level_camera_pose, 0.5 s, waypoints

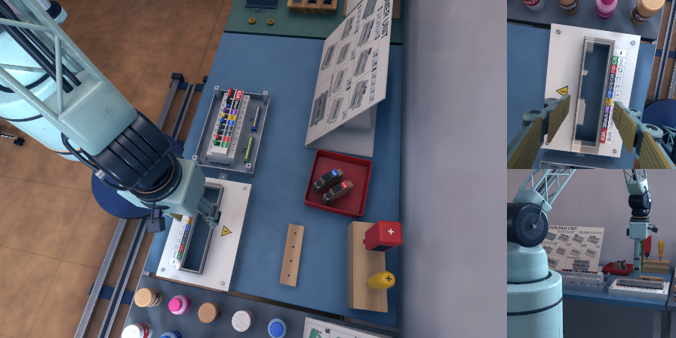R -208 680 189, 0 100 -1, -98 0 21, 76. Camera 794, -9 91 41, 100 10 0
R448670297500600499402500521076

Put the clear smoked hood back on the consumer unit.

R448672295500600500402500521076
